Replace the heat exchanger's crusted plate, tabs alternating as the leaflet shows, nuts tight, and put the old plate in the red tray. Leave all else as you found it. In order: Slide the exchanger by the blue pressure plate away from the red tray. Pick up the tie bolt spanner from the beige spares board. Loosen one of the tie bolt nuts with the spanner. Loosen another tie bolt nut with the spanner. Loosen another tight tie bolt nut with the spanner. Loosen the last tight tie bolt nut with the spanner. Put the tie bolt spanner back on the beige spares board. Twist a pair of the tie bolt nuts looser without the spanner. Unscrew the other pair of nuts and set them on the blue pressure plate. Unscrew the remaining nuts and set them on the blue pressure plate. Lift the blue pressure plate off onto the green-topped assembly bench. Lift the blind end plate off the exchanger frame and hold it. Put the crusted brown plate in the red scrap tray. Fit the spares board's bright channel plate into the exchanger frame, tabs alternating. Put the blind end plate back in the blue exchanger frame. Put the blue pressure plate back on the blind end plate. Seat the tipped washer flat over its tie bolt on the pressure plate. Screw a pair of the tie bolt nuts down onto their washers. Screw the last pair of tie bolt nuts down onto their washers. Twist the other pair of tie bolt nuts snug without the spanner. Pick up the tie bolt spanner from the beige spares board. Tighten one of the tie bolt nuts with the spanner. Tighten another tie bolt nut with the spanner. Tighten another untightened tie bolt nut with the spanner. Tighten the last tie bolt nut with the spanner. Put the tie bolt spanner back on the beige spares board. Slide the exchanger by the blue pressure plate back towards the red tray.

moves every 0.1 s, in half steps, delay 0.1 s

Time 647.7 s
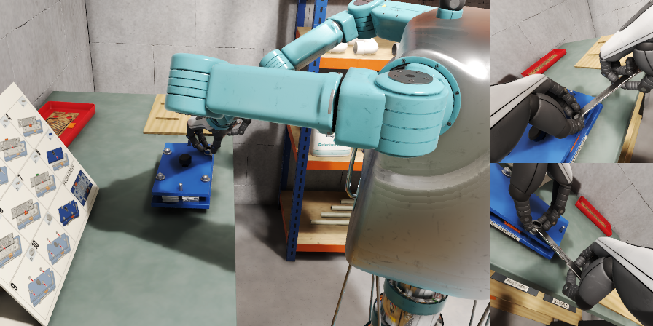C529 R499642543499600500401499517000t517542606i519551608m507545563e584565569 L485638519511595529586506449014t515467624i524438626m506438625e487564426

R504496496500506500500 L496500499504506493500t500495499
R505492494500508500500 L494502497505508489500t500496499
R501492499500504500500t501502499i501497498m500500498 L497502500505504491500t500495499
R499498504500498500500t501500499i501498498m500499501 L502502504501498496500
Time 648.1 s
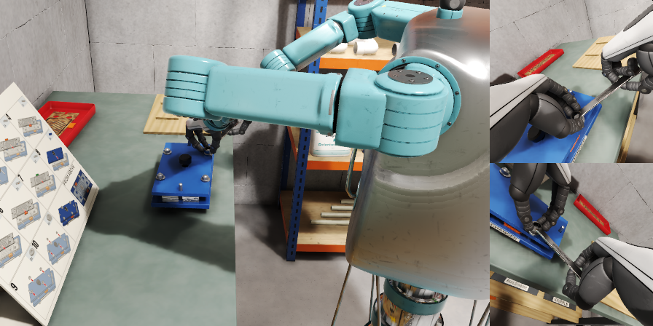C529 R500641542500600500402500521000t517542606i519551608m507545562e584565570 L485638518517594531584503445014t515467624i524439625m506438625e486565424

R506502503500504500500m500499503 L503500506499504501500t501494499e503492508
R511506497500510500500i500498498m500499505 L503500503494510503500i499502500
R503512500500502500500 L503500503490502505500
R495516506500494500500m500500503 L502502504486492509500
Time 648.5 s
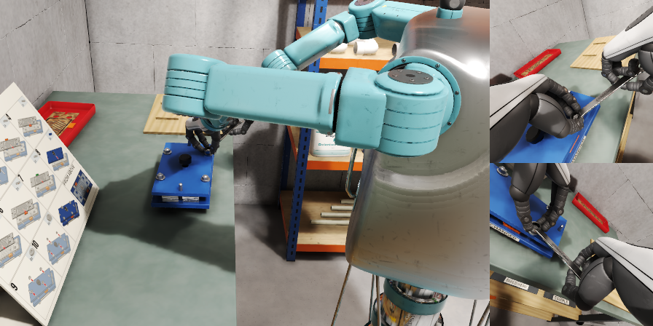C529 R501642542500600500403500524000t517541605i520552608m507544565e584566570 L485638519517594529582502443014t515467624i524439625m506438625e487563426

R499518504500498500500 L502504504486496509500t501497499i500501499m500501500
R504518498500504500500 L502504504487504507500e508498515
R503512497 L501502501492504506500t501498500
R499508499500498500500 L500502500493500504500e503510506
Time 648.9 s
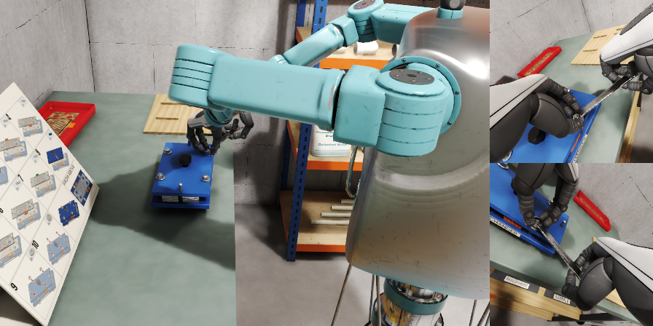C529 R501645543500600500403500523000t517541605i519552608m507544567e584568569 L486639519512597520583502444015t515468624i524439625m506437625e489563430

Rt500501500i500499499 Lt501496499i500501500
hold
Ri501499499 Lt501496499
Ri501498499 Lt501498499
